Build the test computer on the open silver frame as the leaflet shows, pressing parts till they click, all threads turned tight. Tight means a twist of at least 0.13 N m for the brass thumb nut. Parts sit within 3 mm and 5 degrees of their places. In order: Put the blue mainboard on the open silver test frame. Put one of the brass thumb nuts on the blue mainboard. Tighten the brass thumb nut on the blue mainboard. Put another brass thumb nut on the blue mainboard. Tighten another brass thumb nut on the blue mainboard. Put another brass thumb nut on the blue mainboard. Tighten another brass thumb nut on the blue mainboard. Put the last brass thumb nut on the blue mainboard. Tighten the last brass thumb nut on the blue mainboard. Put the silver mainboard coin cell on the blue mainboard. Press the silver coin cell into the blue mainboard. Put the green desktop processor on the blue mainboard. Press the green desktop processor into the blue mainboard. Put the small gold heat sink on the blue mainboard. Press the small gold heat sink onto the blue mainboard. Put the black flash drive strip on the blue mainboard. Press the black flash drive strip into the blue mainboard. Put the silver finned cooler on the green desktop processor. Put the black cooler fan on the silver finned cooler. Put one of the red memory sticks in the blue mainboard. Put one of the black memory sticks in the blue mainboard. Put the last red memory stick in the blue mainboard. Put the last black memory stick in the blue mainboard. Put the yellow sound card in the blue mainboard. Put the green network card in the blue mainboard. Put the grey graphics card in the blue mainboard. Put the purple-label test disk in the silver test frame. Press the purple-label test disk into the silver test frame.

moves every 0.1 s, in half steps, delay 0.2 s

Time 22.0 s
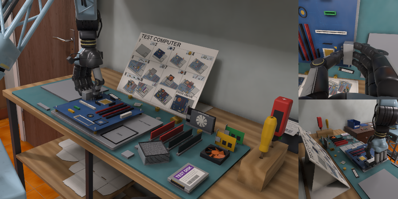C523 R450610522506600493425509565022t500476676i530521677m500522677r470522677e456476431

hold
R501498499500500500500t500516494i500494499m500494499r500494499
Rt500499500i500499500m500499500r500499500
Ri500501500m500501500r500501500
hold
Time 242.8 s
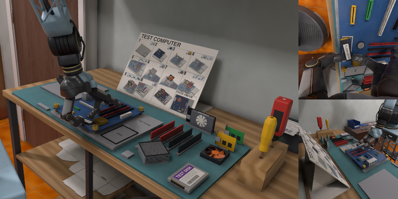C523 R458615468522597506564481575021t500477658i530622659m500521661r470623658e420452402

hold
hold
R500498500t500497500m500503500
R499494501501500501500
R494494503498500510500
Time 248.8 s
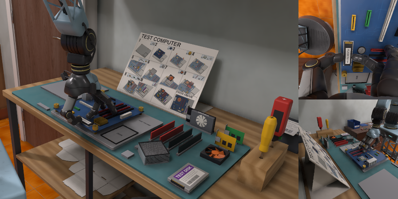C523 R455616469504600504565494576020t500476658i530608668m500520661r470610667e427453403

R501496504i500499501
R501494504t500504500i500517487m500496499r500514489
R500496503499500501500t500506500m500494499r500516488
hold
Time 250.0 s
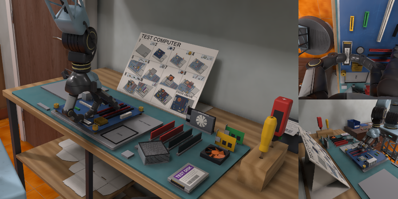C523 R455615470503600504565495576004t500483657i530623658m500511659r470623658e427453403

R500514500t500501501i500501499m500502501r500502498
R501516501r500504496
R501518501t500498502m500501501r500503497
Rt500500502i500497503m500498500r500501499
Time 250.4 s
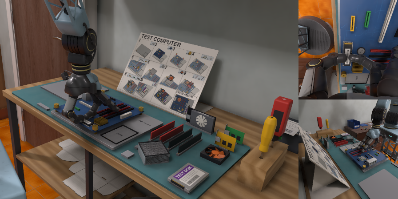C523 R455616470503600504565495576002t500485656i530624657m500511659r470621660e428453405

R504516502t500501501i500493506m500497499r500497502
Ri500493506m500497500r500495504
Rt500501502i500492506r500494504
Ri500492506r500496503
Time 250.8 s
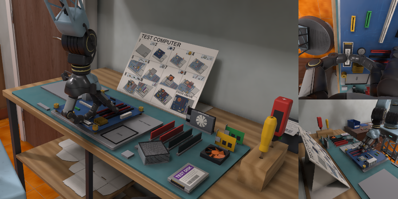C523 R455617470503600504565495576003t500485655i530622659m500511658r470619662e428454405

Ri500492506r500496503
Ri500492505
R503508503t500500502i500496502r500497502
R504496502498500504500t500498503i500504497m500504502r500503497
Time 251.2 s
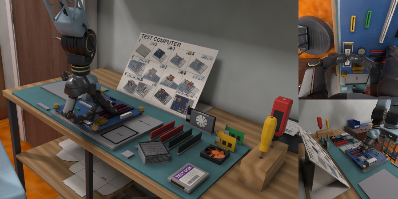C523 R455617470504600504565495576000t500485654i530612667m500509657r470614666e428454405

R504478502496500504500t500496503i500513491m500508502r500505496
R501458501494500506500t500496502i500515489m500509502r500511491
R499454501494500506500r500513490
R501466501i500504496r500509492
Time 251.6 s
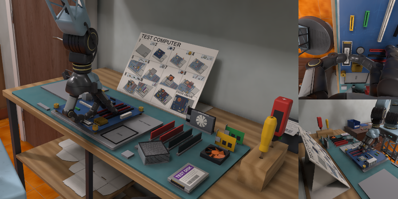C523 R455615470502600503565496576005t500483657i530614665m500511659r470612667e428453403

R501482499497502503500i500502498r500505495
Ri500503497
hold
R501500501
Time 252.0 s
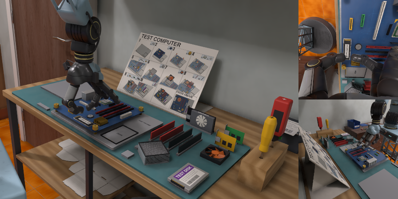C523 R455607470500600500565500576014t500481658i530622660m500518660r470623658e427452399

hold
hold
hold
Rt500492508m500508507
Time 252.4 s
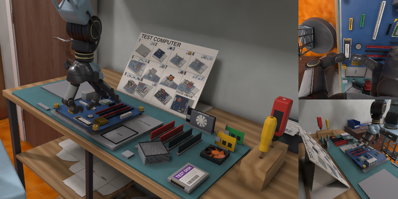C523 R455607470499600500565500576014t500480658i530622659m500518660r470624657e427452399

Rt500472519m500531519
Rt500445521m500550520
Rt500441512m500557510
Rt500452501m500540501
Rt500472495m500526496
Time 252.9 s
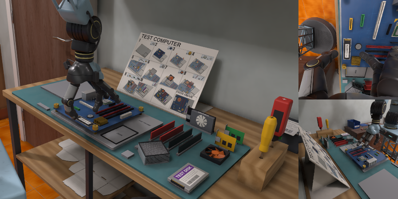C523 R455607470499600500565500576086t500446679i530622659m500555681r470624657e427452399

Rt500486496
hold
R500498500t500499499i500502498m500499500
R500486500t500504500m500494500
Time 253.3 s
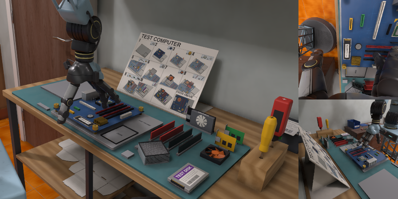C523 R455607470499600500565500576152t500409676i530622659m500589678r470624657e427452399

R501474499t500508500m500491500
R506470494500506500500t500510500i500503497m500490500
R514476489500516500500t500510499m500490499
R532486481501530499500t500509499m500489500
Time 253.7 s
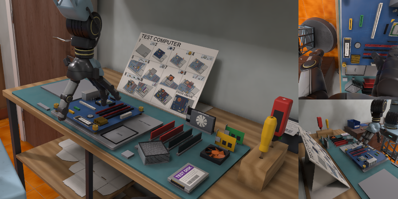C523 R455603470499600500566500575145t500414677i530621660m500582678r470624657e426451397

R546496473501546499500t500507500m500489500
R558502465501558499500t500506500m500489500
R565504461500564497500t500507500m500489500
R568502458502568496500t500507500m500489500
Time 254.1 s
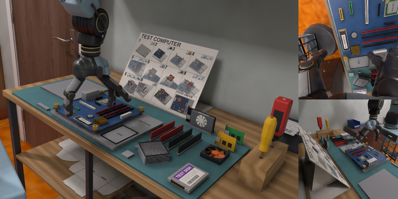C523 R463601466500600501584499555121t500424676i530621660m500569678r470624657e425450393

R569502459500568494500t500508499m500495500
R569502459499568496500t500508499m500495500
R568502461499568496500t500509500m500496500
R566502459499568496500t500509500
